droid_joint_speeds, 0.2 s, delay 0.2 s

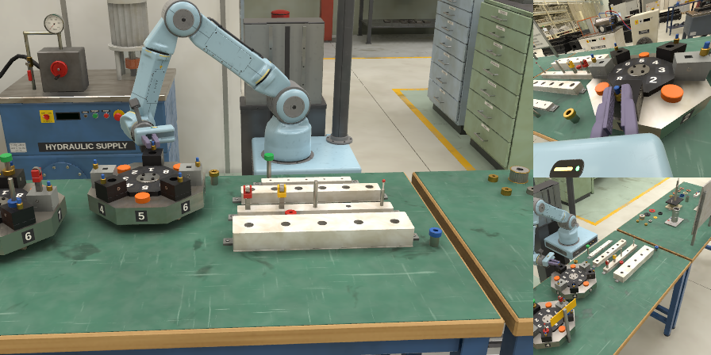R joints 78 44 1 117 48 113 -19, 341 -382 118, 95 31 2, 31 -95 1, 11. Torso joints 482. Base. Camera 1800 -152 655, -91 5 -40, 5 100 0

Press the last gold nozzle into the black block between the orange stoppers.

[0.00, 0.04, 0.01, 0.00, 0.00, -0.01, -0.03, 1.00, -0.001, 0.000, 0.000, 0.00]
